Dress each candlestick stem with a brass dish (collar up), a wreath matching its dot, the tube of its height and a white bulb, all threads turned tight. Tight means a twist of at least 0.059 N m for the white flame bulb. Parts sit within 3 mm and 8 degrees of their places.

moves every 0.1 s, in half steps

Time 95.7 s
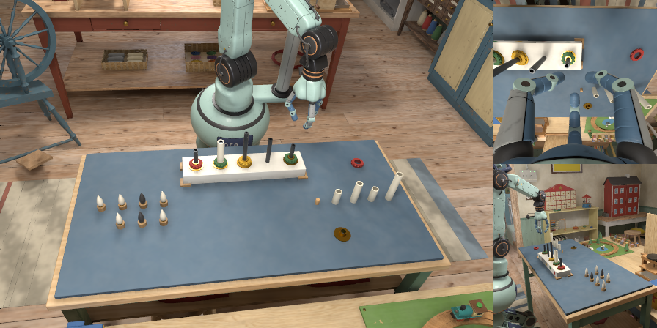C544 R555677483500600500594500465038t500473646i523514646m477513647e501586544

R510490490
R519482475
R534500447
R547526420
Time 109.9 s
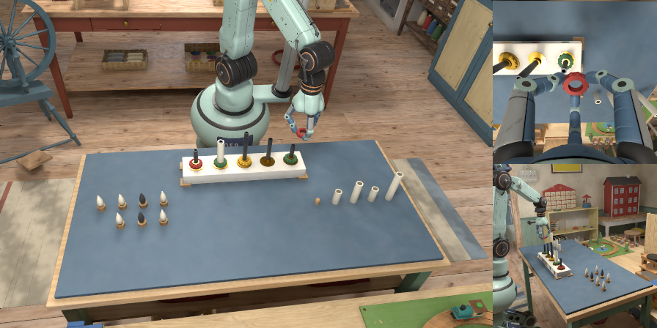C544 R553687481501600500593499465037t500475646i523513646m477514646e504587541

R383474481498500502500
R395490482
R413508485500500502500
R450530490
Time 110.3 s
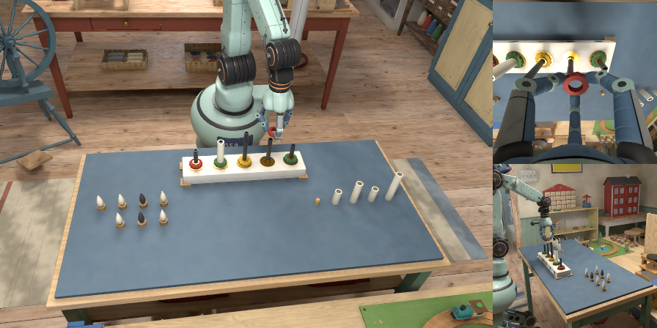C544 R532686478502600500593498465036t500475646i523513646m477514646e500586550

R482548495
R498560498i487494495m513491495
R500566500
R500570498
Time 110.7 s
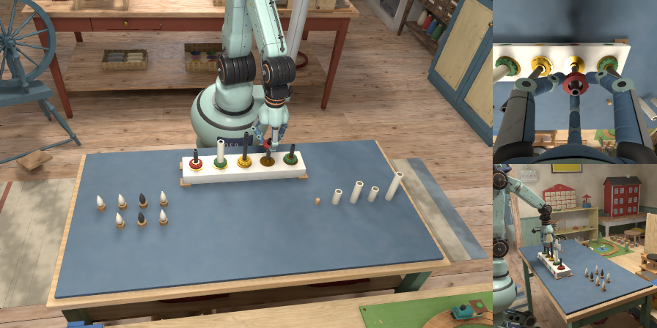C544 R531700477501600500594499465036t500475646i523513646m477513646e503586544

R500570498
R500550500
R500526500
R498510500
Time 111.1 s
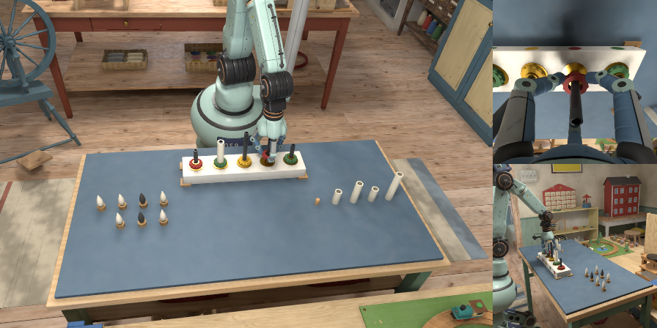C544 R531709477501600500594499465036t500475646i523513646m476513646e506588537

R500502500
hold
hold
hold
R498504502
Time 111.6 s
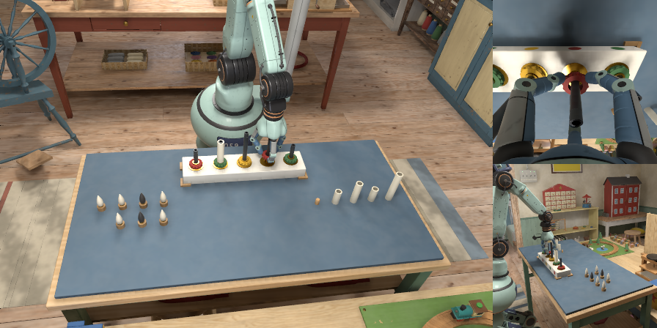C544 R531709477501600500594499465036t500475646i523513646m476513646e506588537

R498508502
R498508500
R500510500
R500510500
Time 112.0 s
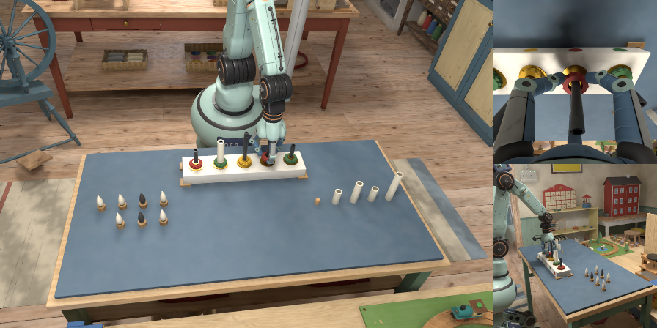C544 R531711478501600500594499465036t500475646i523513646m476513646e506588536

R500510500m514493494
R500510500
R500510500
R500510500
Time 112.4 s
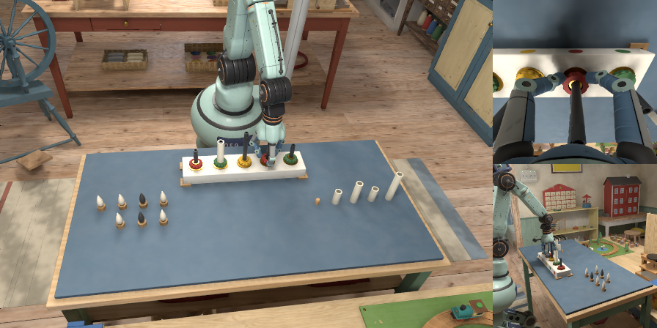C544 R531713478501600500594499465036t500475646i523513646m477513646e507588534

R500508500t500507498i490495496m510494496
R500504500500498500500t500502499i497498499m504498499
R500502500500496500500t500499500i501501500m499501500
Rt500497500i503502500m497502500
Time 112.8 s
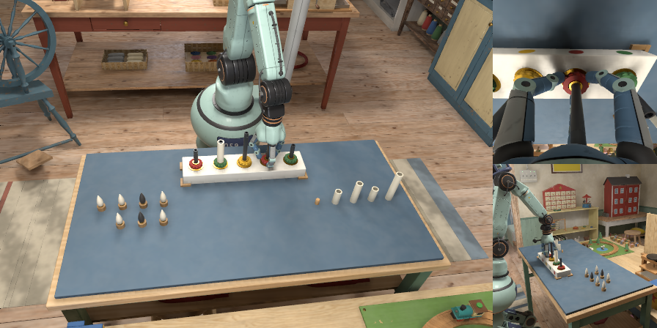C544 R531714478501600500594499466040t500473646i524514646m475514647e507589533

Rt500495500i504503500m496502500
Rt500491500i507504500m493504500
Rt500493500i505503500m495503500
Rt500496500
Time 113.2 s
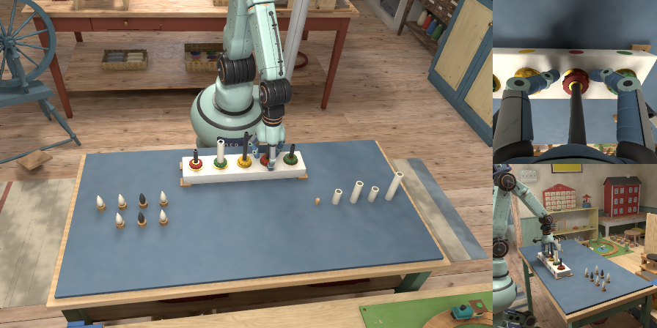C544 R531714478501600500594499466054t500465646i530518646m469518647e507589533

R500496500
R500478500
R500454500
R500432502
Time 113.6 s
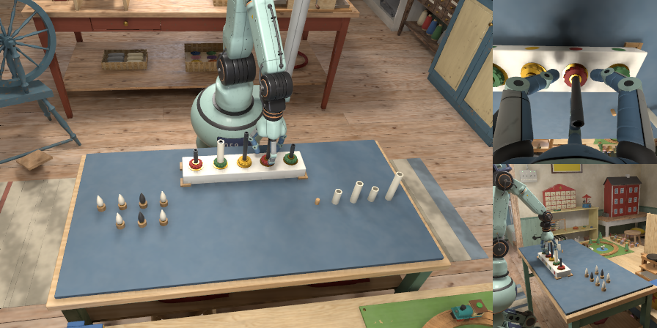C544 R531709477501600500594499466055t500465646i531518646m469518647e506588537

R500420502t500504500i496498500m504497500
R500416500
R506418498t500504500m504498500
R529434487t500504500i497498500m505498500
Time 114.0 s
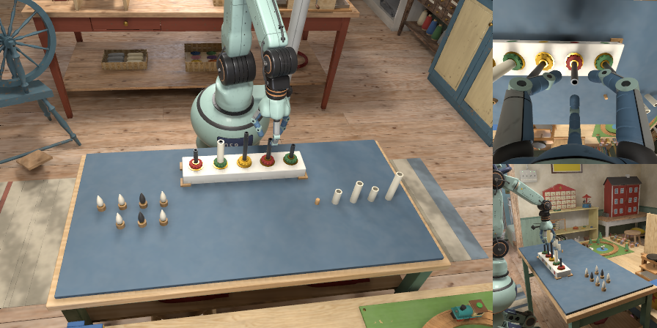C544 R532689477501600500594499466047t500469646i527516646m473515647e501586548

R557456474t500504500i497498500m504498500
R587476461t500501500i499499500m501500500
R604494456t500503499i496497499m505497498
R610506454t500502500i498499500m501499500
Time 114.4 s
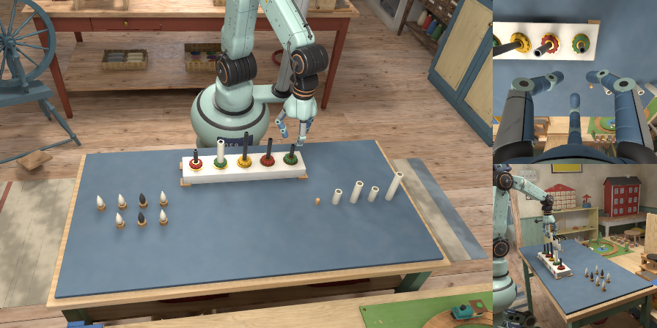C544 R552685469500600500594500466039t500472646i524514646m477513646e506588538

R610512452t500503499i496498499m505497499
R608516454500502500500t500507498i492495497m509495497
R610520454t500501500i498499500m502499500
R610524454t500498501i502501501m496502501
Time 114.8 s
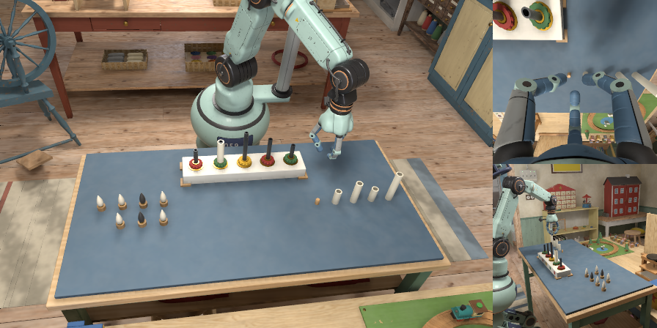C544 R576688458499600501594501465028t500476645i519511645m482510645e520595521

R606528452t500496502i505503502
R604538454
R594544458
R565544471
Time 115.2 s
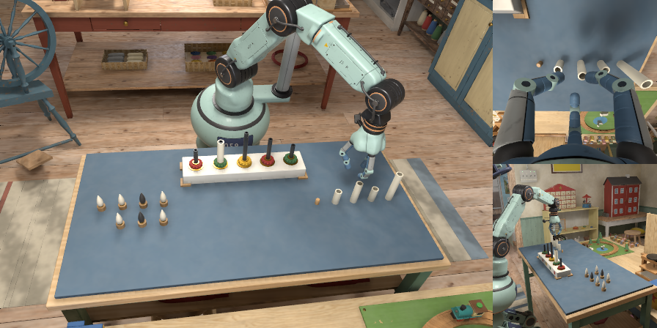C544 R595695450499600501594501465037t500473647i523513646m477513646e537607509

R537540483
R514524491
hold
hold
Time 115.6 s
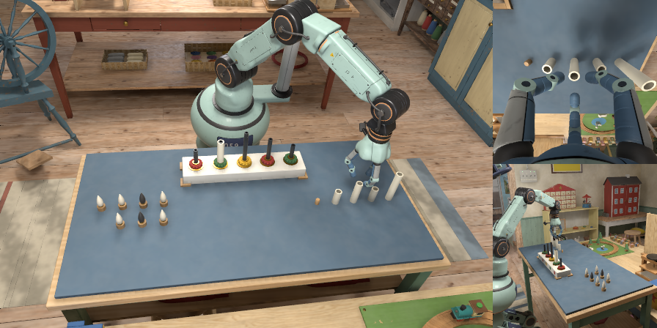C544 R600701448500600500594500465038t500473647i523513646m477513646e541612506

hold
R500516500
R500530500500502500500
R500534500
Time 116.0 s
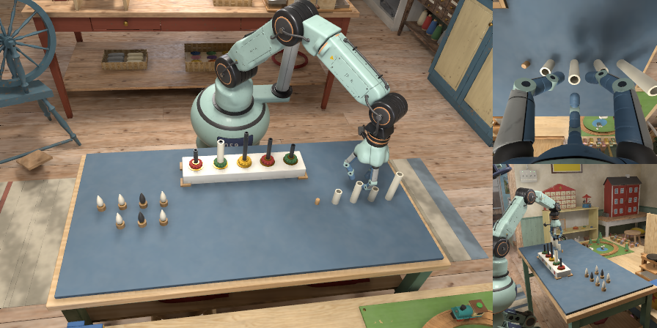C544 R600705448500600500594500465038t500473647i523513646m477513646e541612505

R500530500t500506500i496498501m504498501
R500524500t500512500i490495501m509495501
R500518500t500511500i490494500m510494500
R500510500t500503499i495497498m505497498
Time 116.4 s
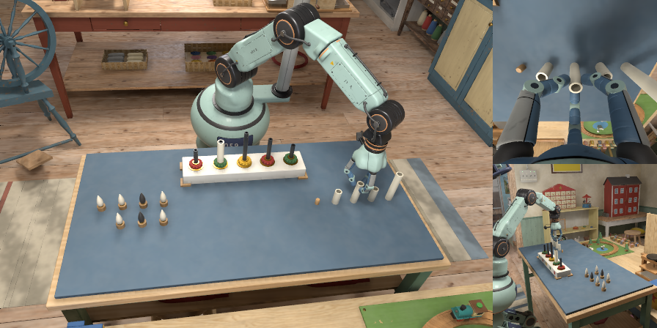C544 R600710448500600500594500465019t500483647i516509647m484509647e542614504

Rt500507497i491495495m509495495
Rt500511495i487493493m513493493
Rt500512495
Rt500510496i487493494m513493494
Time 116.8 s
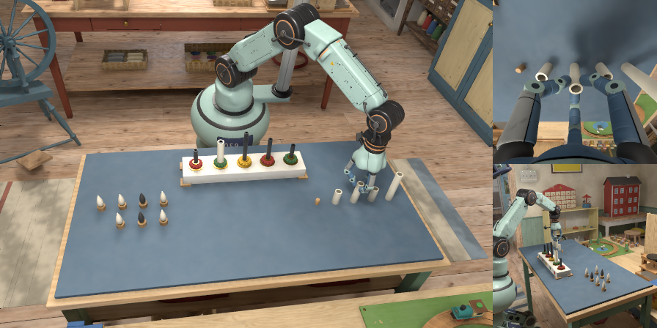C544 R600710448500600500594500465016t500485646i515508646m485508646e542614504

hold
R500496500m513492493
R500484500i487493493
R498466500
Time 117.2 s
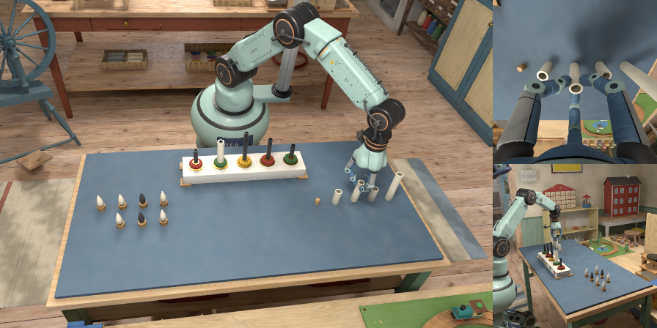C544 R600707447500600500593500465016t500485646i515508646m485508646e542614504

R490442504
R478422509
R451414518
R423418525
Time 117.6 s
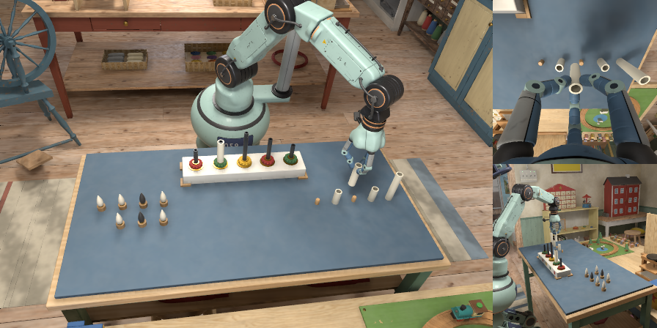C544 R592690450500600500594500465016t500485646i515508646m485508646e535606510

R405428532500500500500
R395438536
R393448538500500500500
R391454538
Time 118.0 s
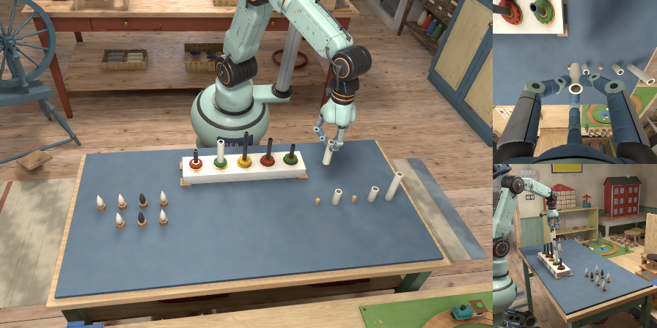C544 R569677458501600499594498465016t500485646i514508646m485508646e518594523

R388460540502500500500
R388466540m514494493
R386472545
R392480546
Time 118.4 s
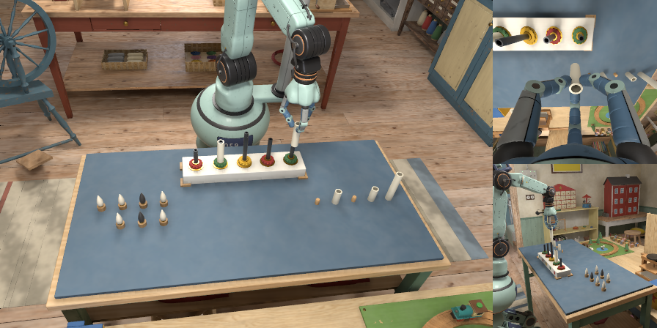C544 R548671466502600499594498465016t500486646i515508646m485509646e504587540

R406492544500500502500
R429506539
R459514526
R482512513
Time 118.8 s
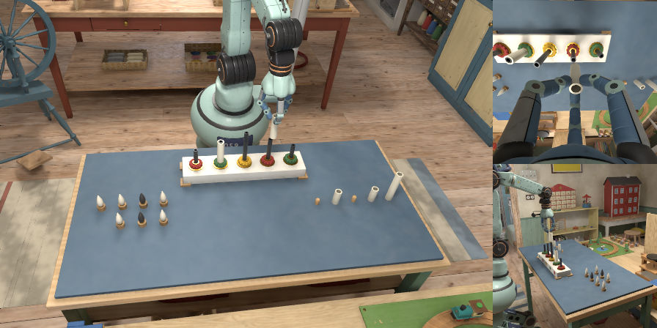C544 R532671475502600499594498465016t500486646i515508646m486509646e499585553

R496508504
hold
hold
hold
R500500502
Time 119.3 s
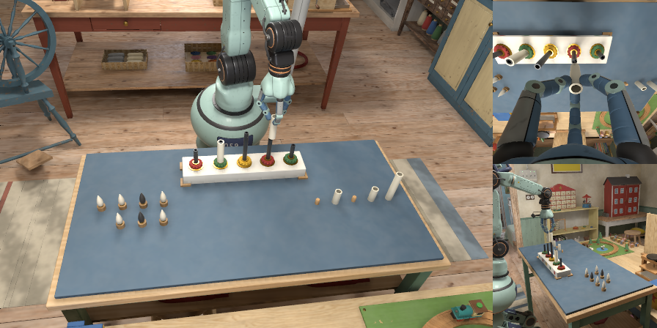C544 R532672475502600500594498465016t500486646i515508646m486509646e499585553

R498502506
R496504508i487494494m513492493
R498504506
R498506506
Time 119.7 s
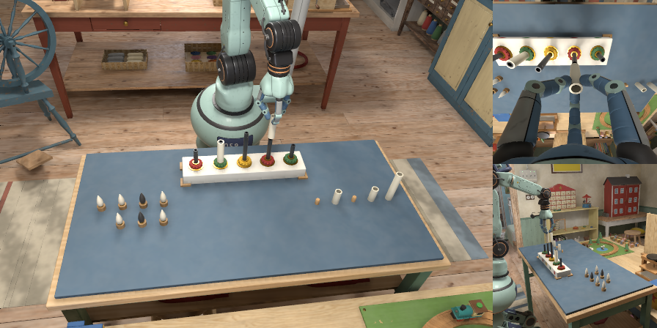C544 R531673477502600499594498465016t500486646i515509646m485508646e499585555

R498508504
R498508504
R500508502
R500508500
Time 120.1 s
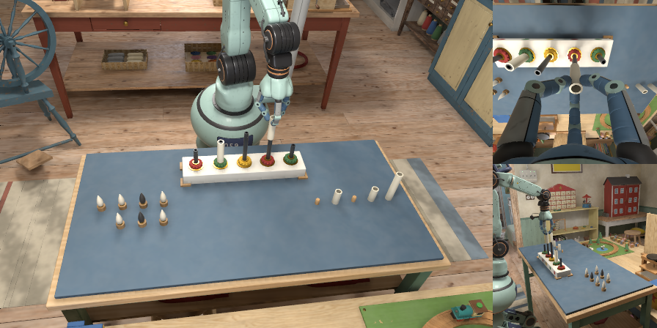C544 R531674478502600500594498465016t500486646i514509646m485508646e499585555

R500510500
R500510500
R500510500
hold
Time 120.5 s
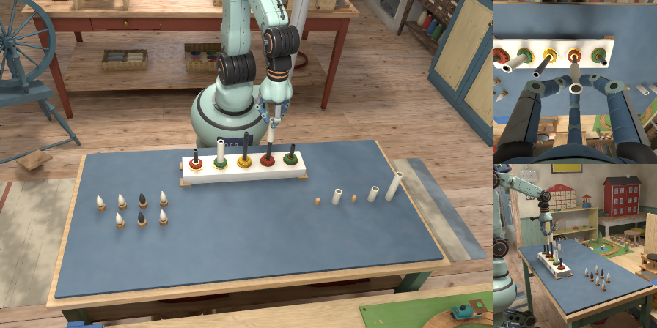C544 R531677478502600500594498465016t500486646i514509646m485508646e499585554

R500502500
Rt500510495m514494493
hold
hold
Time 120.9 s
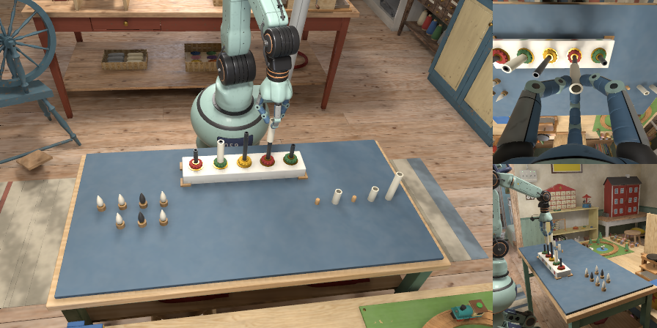C544 R531677478502600500594498465016t500486646i515509646m486509646e499585554

R500516500
R500534500
R500548500498500498500
R500558500
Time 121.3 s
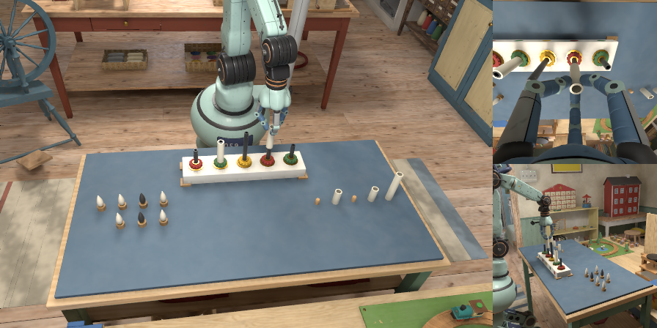C544 R531685478502600499594497465016t500486645i515509646m486509646e500585552

R500554500
R500550500
R500538500t500509496i486494493
R500524500t500506497i489495495m510494495
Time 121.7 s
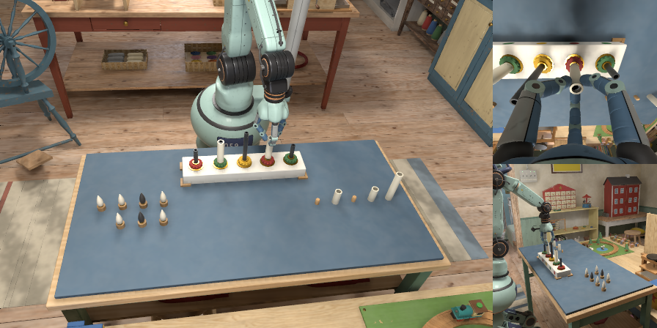C544 R531695478502600499594497465016t500486646i515509646m486509646e502586547

R500512500500498500500t500502499i496498499m504498499
R500502500500496500500t500499500i501500500m499501500
Rt500497500i503501500m498502500
R500500500t500495500i504502500m496503500
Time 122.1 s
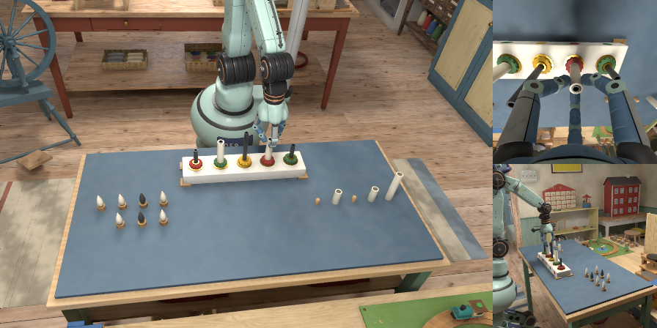C544 R531695478502600499594497466020t500484646i516510647m484510647e502586547

Rt500489500i508505499m491505499
Ri506504500m494503500
hold
R500494500
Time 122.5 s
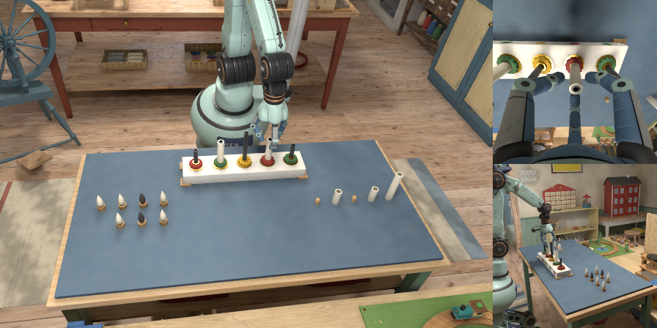C544 R531696478502600499594497466037t500474646i523514646m477514646e502586547

R500474500
R508456498t500500501
R536456489500498502500
R567468477500496502500
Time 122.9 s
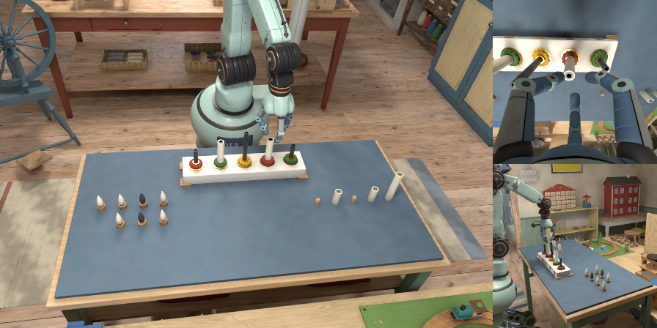C544 R536687476501600499595498467038t500473647i523514647m477514646e501586548

R595488468500494500500
R609504464502494500500
R615512463502494500500
R617518461500494500500
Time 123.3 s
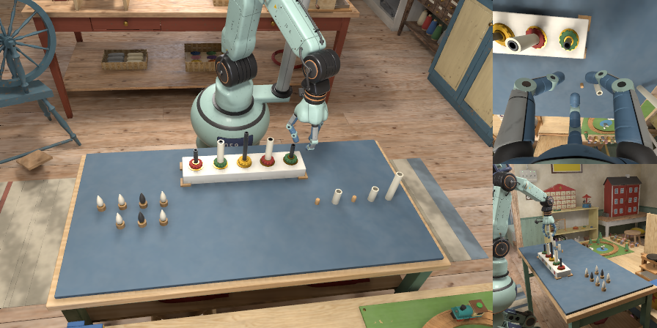C544 R560688468500600500596500472038t500473647i523514647m477514646e509589533

R615522463500494498500
R613524463500494498500
R611526464500494498500
R613530461500494498500
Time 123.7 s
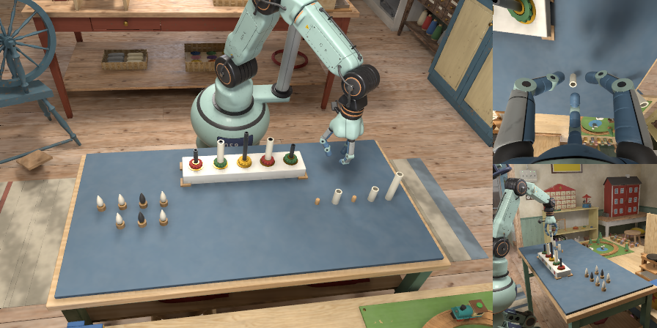C544 R582692461500600500597500476038t500473647i523514647m477514646e525597519

R611534462498494498500
R609538464498494498500
R605544466500496500500
R593548468500496500500
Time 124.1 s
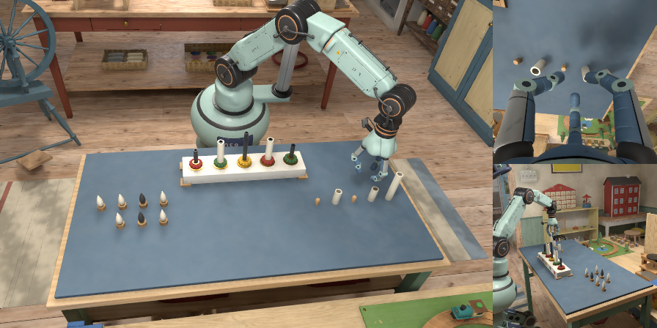C544 R606700453499600500598501479038t500473647i523514647m477514646e544612508

R561546480500496498500
R532538489
R512520494498498498500
hold
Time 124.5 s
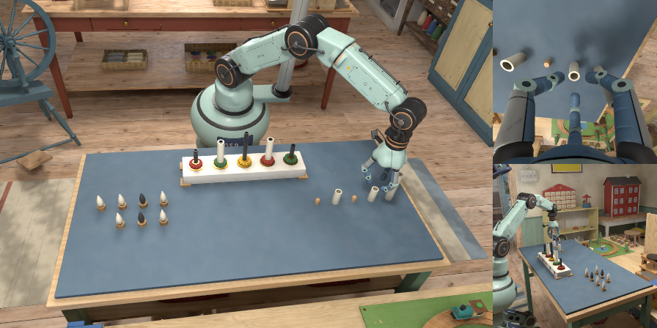C544 R615708450500600500598500482038t500473647i523514647m477514646e551621504

hold
hold
R500514500
R500530500
R500534498
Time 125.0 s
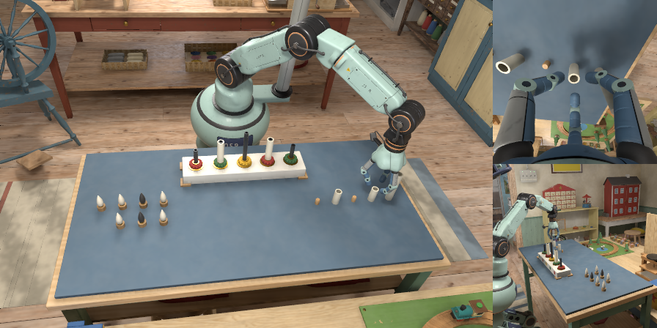C544 R615711450500600500598500482038t500473647i523514647m477514646e552622503

R500530498t500507500i495497500m505497500
R500524500t500512500i490494500m510494500
R498518500t500507500i494496500m505497500
Rt500505498i494496498m506496498
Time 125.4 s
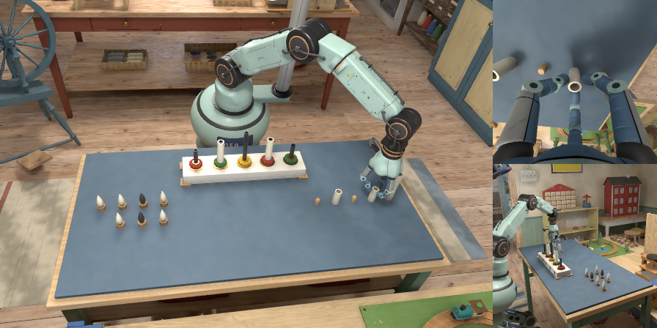C544 R615717450500600500598500482021t500482647i516510647m484510647e552623502

R500502500t500509496i489494495m510494495
Rt500512495i486492493m514492493
hold
hold
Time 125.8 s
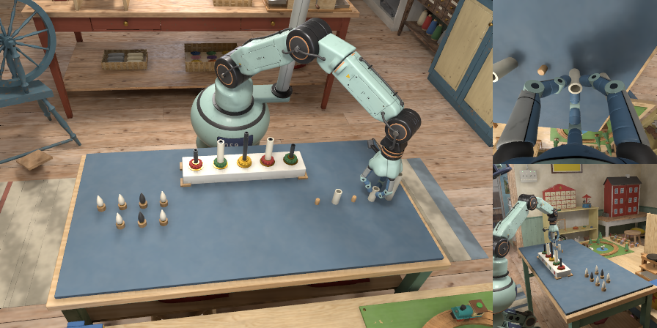C544 R615717450500600500598500482016t500485646i514508646m486508645e552623502

hold
R500498500
R500486500
R498470500
R490450504500502498500
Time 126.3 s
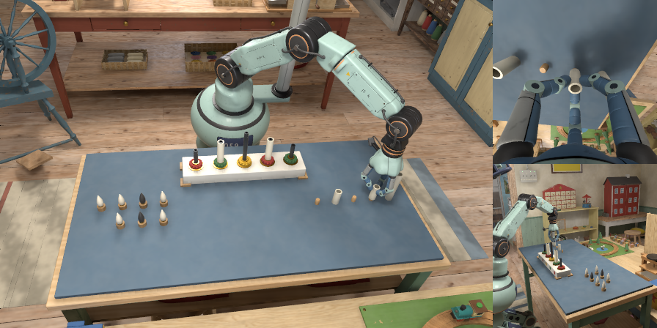C544 R615714450500600500598500482016t500485646i514508646m486508645e552622503

R476436511500504498500
R447434520500506500500
R421438529500506500500
R405444536500506500500
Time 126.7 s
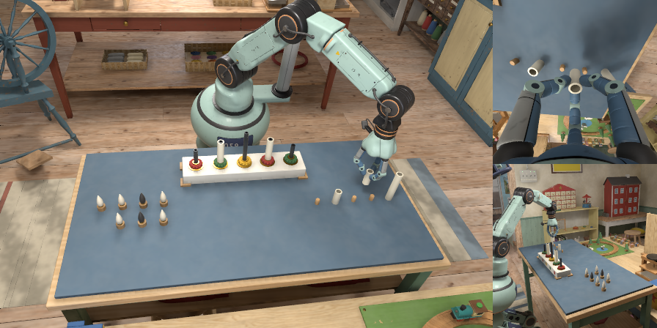C544 R604700454501600499598499478016t500485646i514508646m486508645e541609509

R399450538502508500500
R399458538502508500500
R400462540500508500500
R398466542500508500500
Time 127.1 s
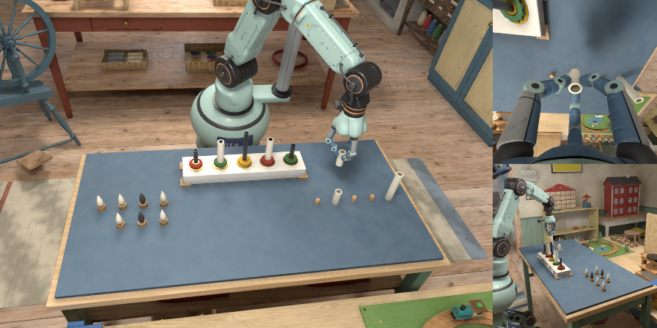C544 R584691462502600499596498473016t500485646i514508646m486508645e523595521

R396470542500506500500
R398476544502506502500
R402482546502508502500
R420496543500506500500
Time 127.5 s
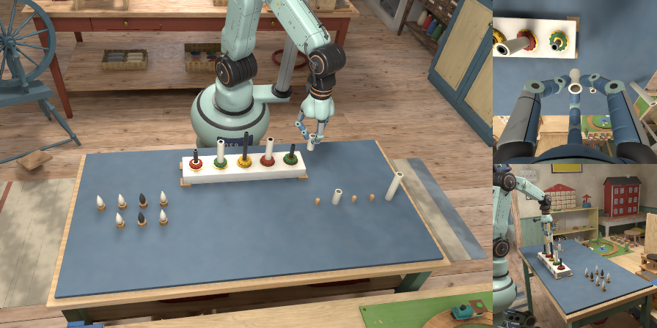C544 R559685472503600499594497467016t500485646i514508646m486508645e507588536

R441508536500504500500
R467512523
R486512513502502502500
hold
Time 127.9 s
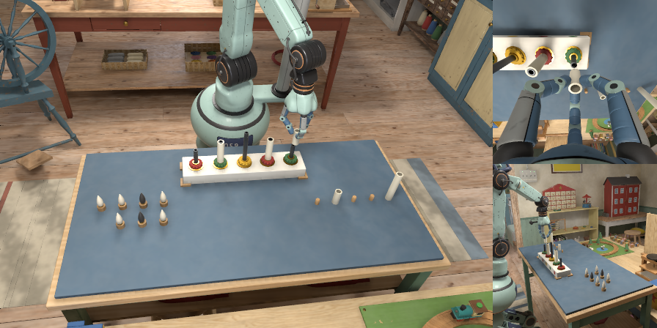C544 R551686478503600498594496465016t500485646i514508646m486508645e503586543

hold
hold
R500502502
R498502506
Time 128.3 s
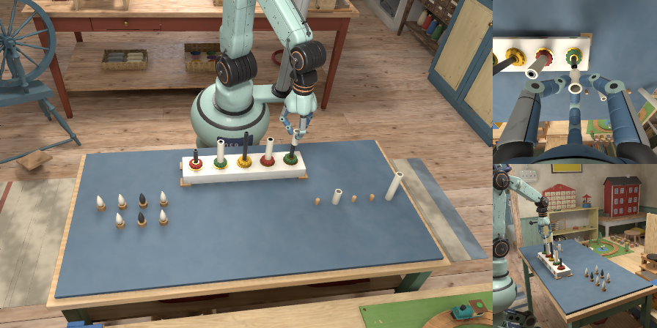C544 R551687479503600499594497465016t500485646i514509646m486508645e503586543

R498504508
R498504508
R498506506
R498508504
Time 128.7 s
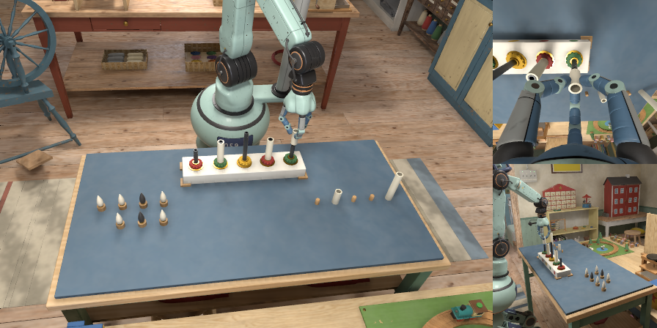C544 R550688480503600499594497465016t500485646i514509646m486508645e502586544

R498508504i489492494
R500508502
R500510500
R500510500
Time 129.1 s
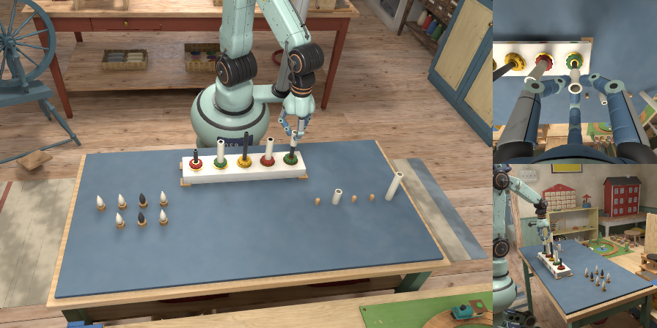C544 R550690481503600499594497465016t500485646i514508646m486508645e502586543

R500510500
R500510500
hold
R500502500
